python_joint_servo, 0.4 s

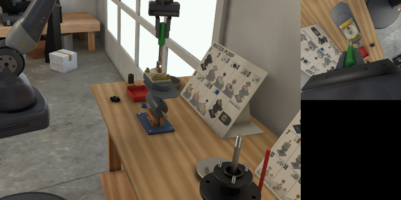R joints 14 42 44 0 95 103, 599 -136 362, -1 0 -100, -89 45 1, 25. Torso joints 501. Base. Camera -101 -1210 700, 47 77 -43, 86 -51 4
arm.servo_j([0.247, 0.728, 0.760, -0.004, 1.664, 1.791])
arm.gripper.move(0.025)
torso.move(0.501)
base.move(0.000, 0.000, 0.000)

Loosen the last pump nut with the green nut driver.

arm.servo_j([0.246, 0.737, 0.771, -0.001, 1.642, 2.443])
arm.gripper.move(0.000)
